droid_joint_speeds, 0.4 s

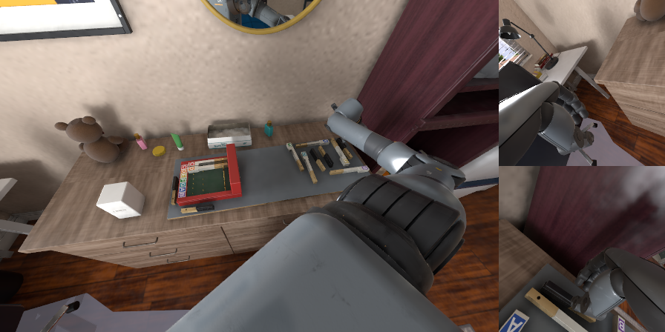R joints -18 67 9 76 32 -81 102, 294 -816 76, 1 0 -100, -43 -90 0, 18, tips 17 29 123, 25 64 125, 6 64 124, -13 40 66. L joints -35 71 16 127 40 -58 56, 439 453 175, 1 -1 -100, -90 -43 -1, 23, tips 17 -27 124, 25 -67 125, 6 -67 125, -14 -68 121. Torso joints 700. Base. Head -38 52. Camera 110 -82 650, 49 -36 -79, -61 -79 -2

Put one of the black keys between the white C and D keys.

[0.09, -0.08, -0.12, -0.11, -0.08, 0.11, 0.03, 0.85, -0.001, 0.005, 0.000, 0.000, -0.004, -0.001, 0.000, -0.005, -0.001, 0.000, 0.000, 0.000, 0.00, 0.00, 0.00, 0.00, 0.00, 0.00, 0.00, 0.76, 0.000, 0.000, 0.000, 0.000, 0.000, 0.000, 0.000, 0.000, 0.000, 0.000, 0.000, 0.000, 0.000, 0.000, 0.000, 0.000, 0.00, 0.00]
